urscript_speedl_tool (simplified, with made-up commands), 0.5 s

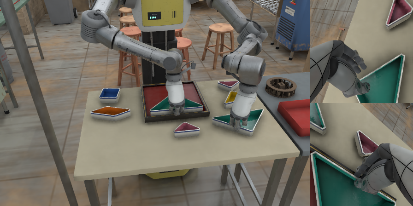R 70 694 962, -5 93 36, 9 36 -93, 0, tips 17 41 134, 26 57 135, 7 57 135, -11 47 60. L 306 673 853, 25 88 40, 47 -47 75, 32, tips 15 -26 134, 26 -74 135, 6 -75 135, -11 -43 71. Base. Camera 746, -2 56 83, 100 4 0

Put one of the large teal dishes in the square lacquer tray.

right: speedl(in_tool([0.000, -0.002, -0.004, -0.01, 0.00, 0.00]), a=5)
right: rq_move(246)
right: set_thumb([-0.002, -0.038, 0.012])
right: set_index([0.003, 0.019, 0.006])
right: set_middle([0.001, 0.018, 0.006])
right: set_ring([0.000, 0.000, 0.000])
left: speedl(in_tool([0.000, -0.026, 0.046, 0.00, 0.00, 0.00]), a=5)
left: rq_move(224)
left: set_thumb([0.003, -0.016, 0.000])
left: set_index([0.000, 0.020, 0.000])
left: set_middle([0.000, 0.016, 0.000])
left: set_ring([0.000, 0.000, 0.000])
set_base([0.000, 0.000, 0.000])
